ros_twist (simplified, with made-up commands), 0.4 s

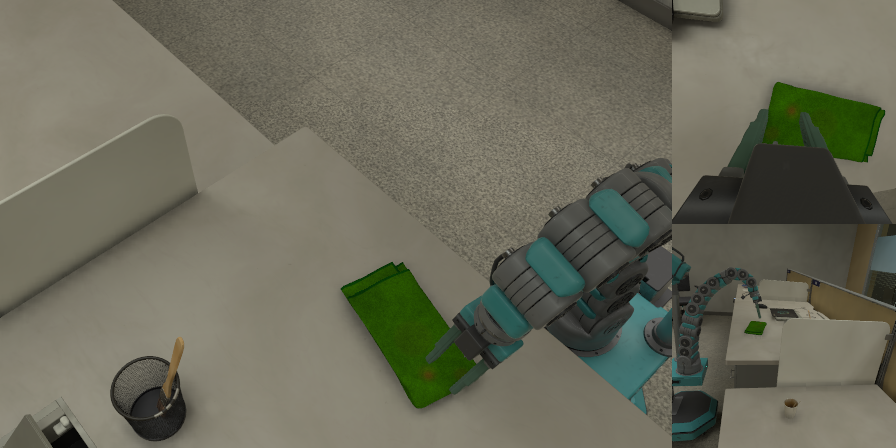R 535 -9 907, 27 -20 -94, -8 -98 18, 42. Camera 944 204 1851, -40 -43 -81, -75 66 1

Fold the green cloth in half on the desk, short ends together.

twist: {linear: {x: 0.005, y: 0.017, z: -0.005}, angular: {x: -0.09, y: -0.04, z: -0.38}}
gripper: {position: 0.042}
